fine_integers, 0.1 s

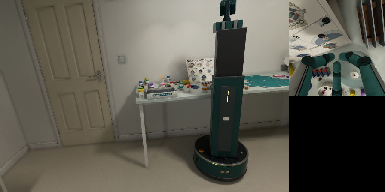R 507 -87 1006, 14 22 -96, -63 -73 -26, 13, tips 0 -15 152, 13 7 152, -13 7 153. Base. Camera -1630 377 1396, 92 22 -31, 20 -98 -9
50682,-8730,100649,-27054,9907,-880,1291,0,-1480,15236,1283,741,15245,-1269,733,15267,0,0,0

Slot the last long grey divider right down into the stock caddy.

51952,-13989,99475,-27180,11117,-842,1310,0,-1509,15231,1233,769,15234,-1323,714,15258,0,0,0
